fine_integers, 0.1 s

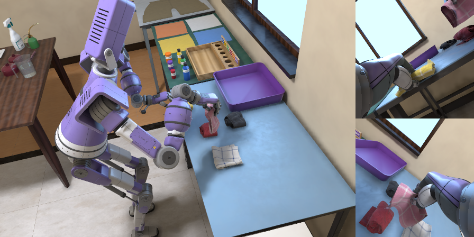R 527 -93 942, 20 1 -98, 98 7 20, 0, tips 16 42 123, 21 55 127, 4 52 124, -13 47 122. L 373 229 774, 66 -1 -75, -75 1 -66, 1, tips 15 -41 123, 21 -56 125, 4 -57 124, -13 -53 121. Base. Camera 268 -1152 1876, 6 75 -66, 97 -19 -13
52723,-9274,94154,20354,21951,2201,0,1640,4204,12300,2119,5540,12666,396,5191,12411,-1292,4672,12190,37324,22871,77371,-17865,18169,-6837,86,1537,-4064,12315,2104,-5553,12489,425,-5748,12444,-1256,-5342,12146,0,0,0

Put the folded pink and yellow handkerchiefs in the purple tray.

52702,-9272,94163,20356,21953,2199,0,1615,4956,12075,2041,4400,12266,473,5051,12332,-1292,4667,12190,37363,22813,77579,-17965,18261,-6741,0,1550,-4488,12179,2079,-5161,12360,436,-5726,12413,-1257,-5266,12141,4,-10,0
